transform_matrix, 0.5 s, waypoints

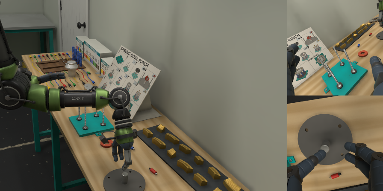R 452 -417 86, 0 5 -100, 5 100 5, 34, tips 0 -26 145, 12 25 146, -12 25 146. L 340 26 197, 84 -53 -6, -49 -72 -49, 126, tips 0 75 145, 12 -74 147, -12 -74 147. Base. Camera 50 -1178 783, 47 76 -44, 87 -49 9
right matrix: -0.999 0.053 -0.001 0.452 0.053 0.997 0.054 -0.417 0.004 0.054 -0.999 0.086; gripper: 0.034; thumb: 0.000 -0.026 0.145; index: 0.012 0.025 0.146; middle: -0.012 0.025 0.146
left matrix: -0.219 -0.489 0.844 0.340 -0.446 -0.719 -0.533 0.026 0.868 -0.493 -0.061 0.197; gripper: 0.126; thumb: 0.000 0.075 0.145; index: 0.012 -0.074 0.147; middle: -0.012 -0.074 0.147
base: 0.000 0.000 0.000

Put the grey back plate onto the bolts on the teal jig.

right matrix: -0.999 0.048 0.001 0.456 0.048 0.997 0.053 -0.433 0.002 0.053 -0.999 0.074
left matrix: -0.219 -0.489 0.844 0.340 -0.446 -0.720 -0.533 0.026 0.868 -0.493 -0.061 0.197
